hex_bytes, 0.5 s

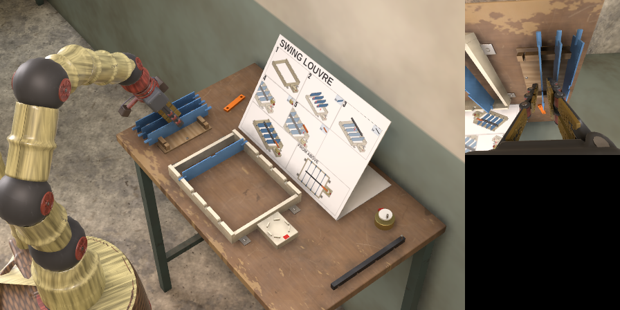R -223 1492 1501, 34 90 26, -59 -1 81, 20. Base. Camera 1551, -3 74 67, 100 4 0

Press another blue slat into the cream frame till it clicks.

7FC7F98B67FB7F6803F26800800800
